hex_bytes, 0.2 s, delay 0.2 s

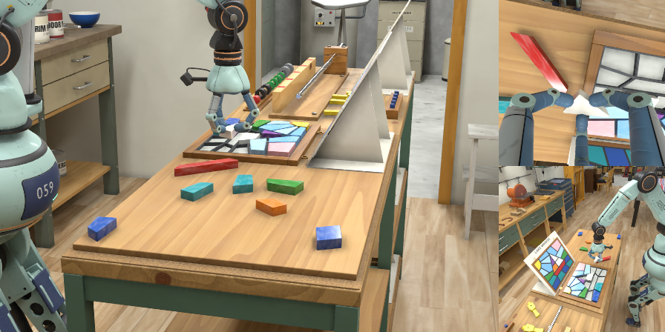R -46 436 1646, 0 100 0, 57 0 82, 26, tips 0 -22 132, 19 9 132, -18 10 132. Base. Camera 519, 0 30 95, 100 0 0

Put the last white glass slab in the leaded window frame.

88B9D481080180BB23EBA800800800800800800800800800800800800
